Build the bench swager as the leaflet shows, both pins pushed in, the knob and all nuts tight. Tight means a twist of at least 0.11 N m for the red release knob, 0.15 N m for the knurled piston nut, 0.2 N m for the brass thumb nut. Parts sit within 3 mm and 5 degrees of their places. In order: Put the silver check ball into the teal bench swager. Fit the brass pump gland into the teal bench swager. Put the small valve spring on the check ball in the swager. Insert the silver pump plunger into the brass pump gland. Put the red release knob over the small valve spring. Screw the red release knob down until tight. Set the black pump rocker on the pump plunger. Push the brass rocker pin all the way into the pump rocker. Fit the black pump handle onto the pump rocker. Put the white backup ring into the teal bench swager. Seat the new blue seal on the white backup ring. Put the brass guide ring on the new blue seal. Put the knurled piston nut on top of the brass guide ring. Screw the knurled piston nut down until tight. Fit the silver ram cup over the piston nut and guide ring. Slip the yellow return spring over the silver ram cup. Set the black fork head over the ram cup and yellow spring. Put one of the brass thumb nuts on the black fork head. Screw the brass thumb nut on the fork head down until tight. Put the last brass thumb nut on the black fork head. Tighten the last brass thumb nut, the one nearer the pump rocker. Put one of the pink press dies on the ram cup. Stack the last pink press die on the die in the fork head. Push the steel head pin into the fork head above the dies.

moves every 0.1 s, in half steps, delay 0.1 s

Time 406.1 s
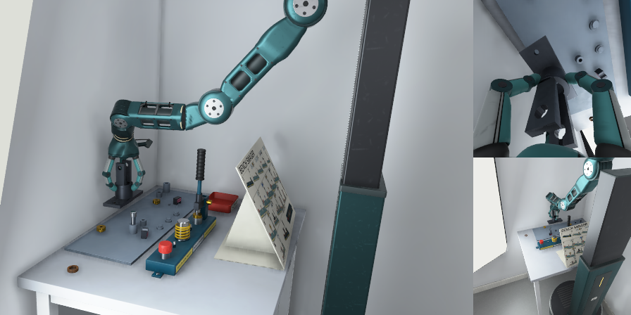C515 R420611565502600500528499404047t500470652i528516652m472516652e489543541

R483460483
R492474489
hold
hold
Ri464480479m536481479
Ri464480479m536481479
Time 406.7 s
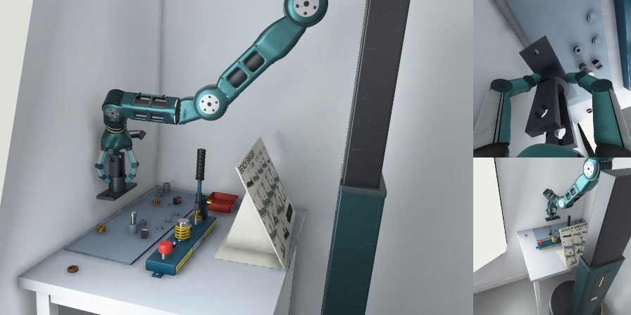C515 R416605561503600500530499404047t500470652i528516652m472516652e486540540

Ri464480479m536481479
R504492499500498500500i464480478m536481478
Ri463480478m536481478
Ri463480478m536481478
Ri463480478m536481478
Ri463480478m536481478
Ri463481478m536481478
Ri463481478m536481478 B496500500
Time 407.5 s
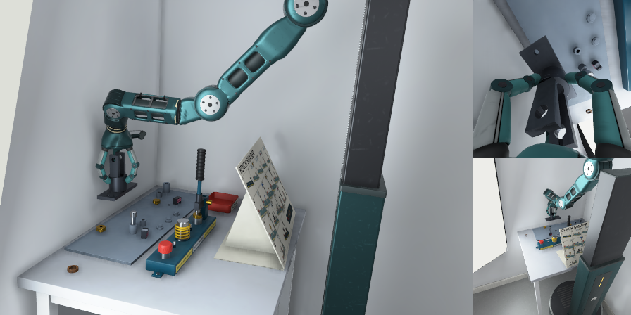C515 R417605561503600500530499405047t500470652i528516652m472516652e486540540

Ri463481478m536481478 B486500500
R504492499i463481478m536481478 B471500500
Ri463481478m536482478 B456500500
Ri463481478m536482478 B446500500
Ri463481478m536482478 B440500500
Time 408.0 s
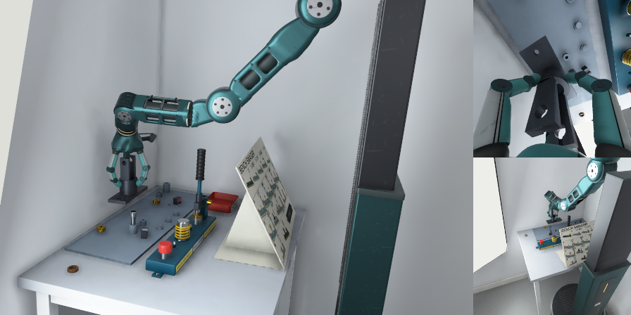C515 R428606558504600499530498405047t500470652i528516652m472516652e496540537

Ri463481478m536482478 B439500500
Ri463481478m536482478 B443500500
Ri463481478m536482478 B453500500
Ri463481478m536482478 B466500500
Ri463481478m536482478 B481500500
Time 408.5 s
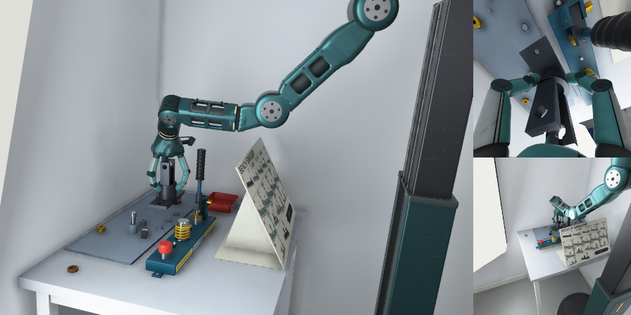C515 R458605551503600500530499405047t500470652i528516652m472516652e525541530

Ri463481478m536482478
Ri463481478m536482478
Rt500527487i463481478m536482478
Ri463481478m537482478
Ri463481478m537482478
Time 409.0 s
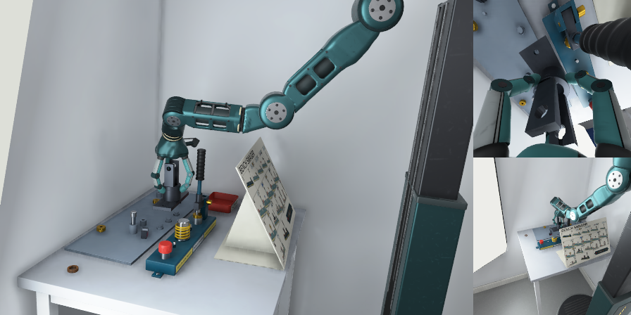C515 R459606550503600500530499405047t500470652i528516652m472516652e529541529

Ri463481478m537482478
Ri463481478m537482478
Ri463481478m537482478
Ri463481478m537482478
Ri463481478m537482478
